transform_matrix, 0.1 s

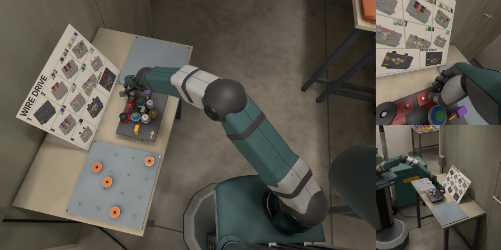R 522 523 947, -21 17 -96, 90 41 -13, 17, tips 19 31 123, 24 63 125, 6 63 124. Base. Camera 13 329 1827, 39 -5 -92, -1 -100 5
matrix: -0.378 0.901 -0.214 0.522 0.894 0.415 0.168 0.523 0.241 -0.128 -0.962 0.947; gripper: 0.017; thumb: 0.019 0.031 0.123; index: 0.024 0.063 0.125; middle: 0.006 0.063 0.124
base: 0.000 0.000 0.000

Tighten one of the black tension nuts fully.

matrix: -0.374 0.904 -0.208 0.526 0.894 0.411 0.177 0.520 0.245 -0.120 -0.962 0.952; gripper: 0.003; thumb: 0.021 0.038 0.121; index: 0.024 0.059 0.123; middle: 0.006 0.059 0.123
